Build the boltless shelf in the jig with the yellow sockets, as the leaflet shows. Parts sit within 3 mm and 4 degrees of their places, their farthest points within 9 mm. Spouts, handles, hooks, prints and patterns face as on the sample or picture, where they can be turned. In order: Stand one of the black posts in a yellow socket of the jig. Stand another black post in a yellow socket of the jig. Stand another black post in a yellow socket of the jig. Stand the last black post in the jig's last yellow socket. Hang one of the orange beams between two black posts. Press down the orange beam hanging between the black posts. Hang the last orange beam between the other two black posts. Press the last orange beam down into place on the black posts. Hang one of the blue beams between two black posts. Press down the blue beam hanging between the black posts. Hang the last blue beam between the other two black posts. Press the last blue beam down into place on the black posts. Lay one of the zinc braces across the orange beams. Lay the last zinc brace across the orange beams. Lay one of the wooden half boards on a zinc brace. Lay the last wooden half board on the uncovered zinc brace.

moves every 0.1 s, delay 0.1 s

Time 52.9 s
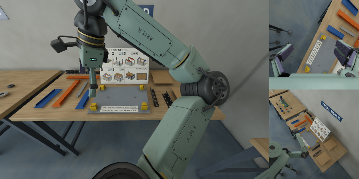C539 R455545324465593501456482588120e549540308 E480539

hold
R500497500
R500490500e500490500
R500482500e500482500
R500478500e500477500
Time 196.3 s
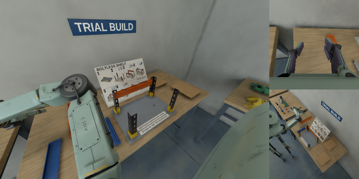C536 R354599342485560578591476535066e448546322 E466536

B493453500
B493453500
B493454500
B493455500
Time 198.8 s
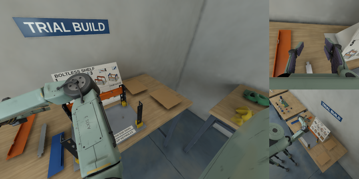C536 R360599350489560579592476530066e452546324 E469536

E607513
E590511
E558507
hold
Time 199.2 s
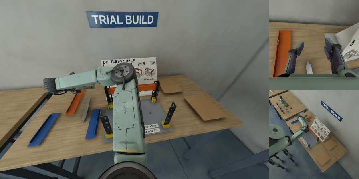C539 R424598398525560576596476487066e497545335 E495539

hold
hold
hold
hold
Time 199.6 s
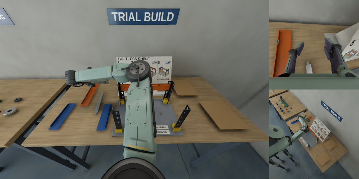C539 R435598403530560574595476481066e503545335 E498540

hold
R494503497503499501500
R486506494506497503500
R474508491511494505500
R464508490515492507500
R456507489517489509500
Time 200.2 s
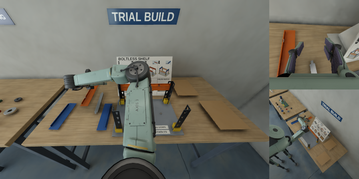C539 R428600400522553582597483484066e500547336 E498540

R455506491516488510500
R463508495512489509500
R473511498508491507500
R485512502505495504500
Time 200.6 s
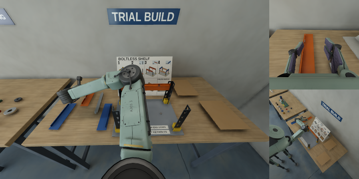C539 R413603397505538592600496496066e495551338 E498540

R493510503
R498505502501499500500
R500502501500499500500
hold
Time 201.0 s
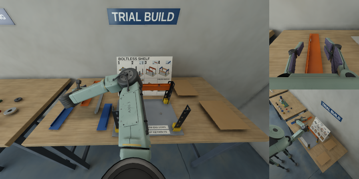C539 R408607398499533594600500501066e493555339 E498540

hold
Re499496499
Re496490497
Re494487496
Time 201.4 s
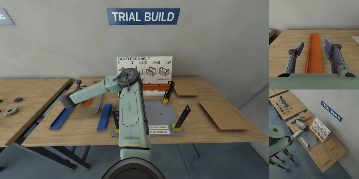C539 R408607398499534594600500501066e493555338 E498540

hold
hold
hold
R500504501
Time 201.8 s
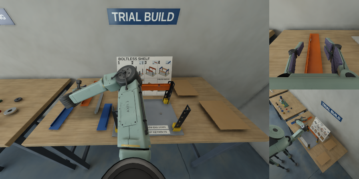C539 R408607398499533594600500501066e492551337 E498540

R501508502
R501513505499501500500
R501516507
R501517507
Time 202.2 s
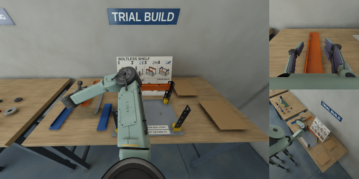C539 R409611400500534594600500500066e492553338 E498540

R501513506e496505501
R501509504e496502500
R500506503e497501500
Re500503501
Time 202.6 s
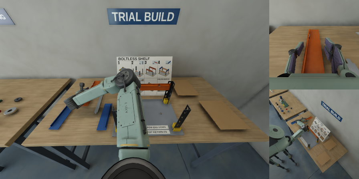C539 R409616402500534594600500500066e490556339 E498540

hold
hold
hold
R500500500500500499460
R500500500500500499460
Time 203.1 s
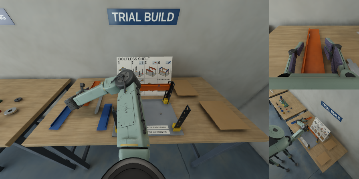C539 R409617402500534594600500500066e491557339 E498540

R500500500500500500460
R500500500500500500460
R500500500500500500460
R500500500500500500490
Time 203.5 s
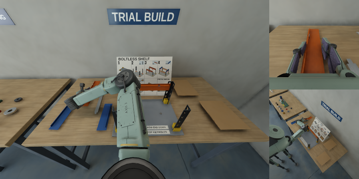C539 R409617402500534594600499500049e490557339 E498540

R500500500500500500490
R500500500500500500490
hold
hold
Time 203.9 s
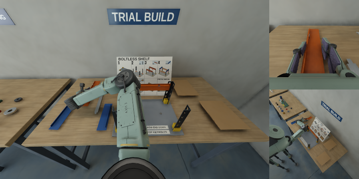C539 R409617402500534594600499500049e490557339 E498540

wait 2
R500497500
R500492500
R500484500
R500476500
R500467499
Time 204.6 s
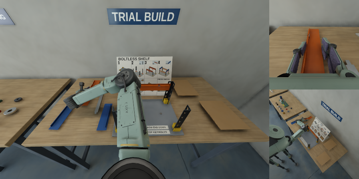C539 R409614402500534594600499500049e491555338 E498540

R500459499
R501455498
R503452497500498501500e517483494
R509455491499495503500e533494497
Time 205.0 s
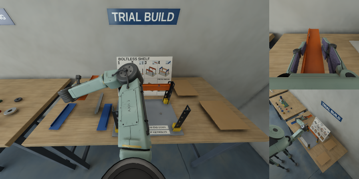C539 R409596401500535594600499500049e496546336 E498540

R516460485499491504500e547499497
R524467478498487507500e563505494
R528474474498485509500e569514491
R521485481498490507500
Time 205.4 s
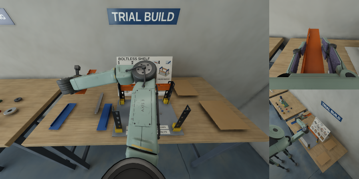C539 R415582396487536592599505512049e512546334 E498540

R509494492500496503500
hold
R499502500500500500500
hold
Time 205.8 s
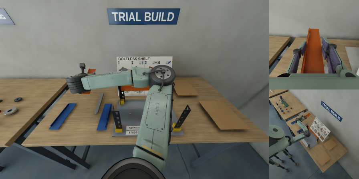C539 R420578391476536590597511521049e525549332 E498540

Re501510503
R500499500e501517505
Re501513504
R500499500
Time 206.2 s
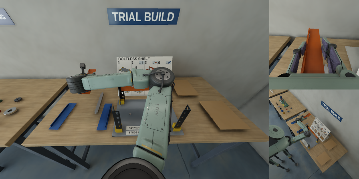C539 R420578391476537590597511521049e525552333 E498540

hold
hold
R503499498499499501500
R515492486497493507500
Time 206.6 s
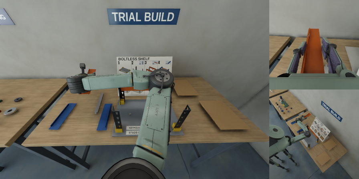C539 R420578391476537590597512521049e526554333 E498540

R529485473494487514500
R539481466492484519500
R541481465490483521500e577533454
R540482467488483521500e569536448
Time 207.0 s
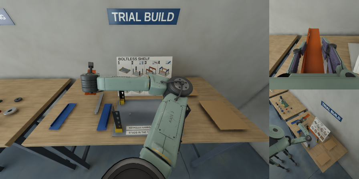C539 R430573382457537582590529534049e546560325 E498540

R501501500499501500500
hold
hold
R501499501500500500500
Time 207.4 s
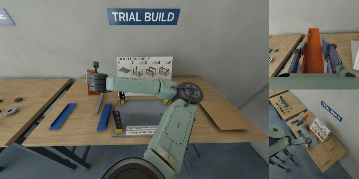C539 R432572379452537580587534536049e551562322 E498540

hold
hold
Re502488496
Re504474491
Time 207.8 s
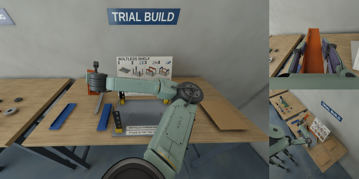C539 R432572379452537579587534537049e551561321 E498540

Re504467488
Re501467488
Re500476491
hold
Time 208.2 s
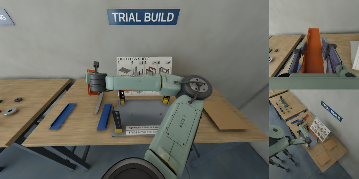C539 R432572379452537580587534537049e551551318 E498540

hold
hold
hold
R506496498500499501500
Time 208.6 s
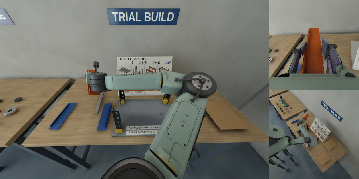C539 R432572379452537580587534537049e551548317 E498540

R512492496500497501500
R523489493499494502500e529502474
R533486490498492503500e539503461
R543485487498490504500e546504447
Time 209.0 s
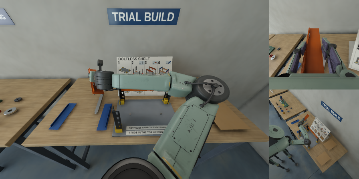C539 R441568376445537575583536542049e562549307 E498540

R546485486498488504500e544501438
R547485485498488505500
R546484486498489506500e531515445
R548484485497489506500e529546460
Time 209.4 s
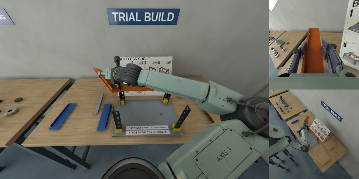C539 R457563371433535566574542553049e574550288 E498540

R550484483495487508500e524572474
R550486481492487510500
R548488479489487512500
R547490477485487513500
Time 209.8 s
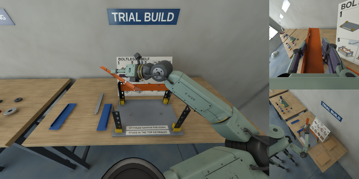C539 R480557362418531548556557560049e584580273 E498540

R546491475482487514500
R543493473479486513500
R540496470477485513500
R535500469476484512500
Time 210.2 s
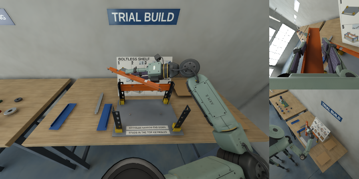C539 R497554353407524527535578551049e584591270 E498540

R530504469476484510500
R524507468475483509500
R519510467475482508500
R513515466477480506500
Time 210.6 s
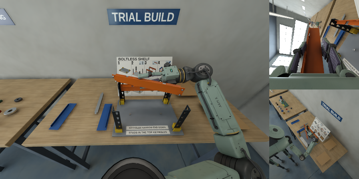C539 R509556338401513495511597523049e583599267 E498540

R510519465480479505500
R506523469484481504500
R504528473489484504500
R502529482494489503500
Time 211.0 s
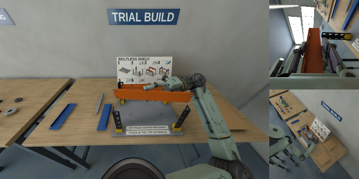C539 R512566326405502469501600503049e580608266 E498540

R501530489497493502500
R500527496
R500524498e497510495
R500518500
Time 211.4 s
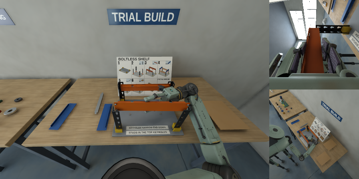C539 R512577323407499463499600500049e578615264 E498540

R500512500
R500506500
hold
hold
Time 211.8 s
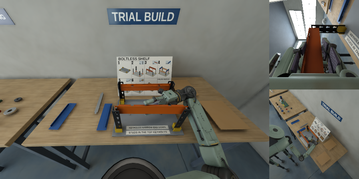C539 R512580323407499463499600500049e577617263 E498540

hold
Re502495499
Re508483496
Re513472492
R500499500499500499500e514467491
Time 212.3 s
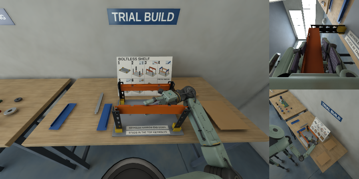C539 R512580323407499463499600500049e580611261 E498540

Re513465492
Re511465493
R500500500500500500500e508472494
Re504485497
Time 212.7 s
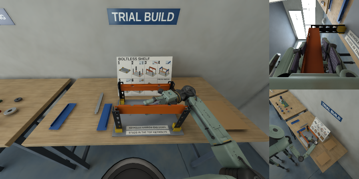C539 R512580323407500463500600500049e584598258 E498540

hold
hold
hold
R500503499
R501506499500499500500
